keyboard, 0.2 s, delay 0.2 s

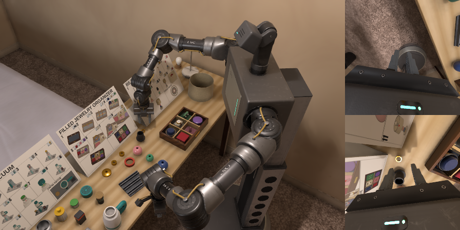R -147 1315 1255, 0 100 0, 100 0 5, 45. L -45 1279 672, 0 100 0, -14 0 99, 20. Base. Camera 1410, 1 71 70, 100 -1 0

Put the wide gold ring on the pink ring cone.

R> f9 x3
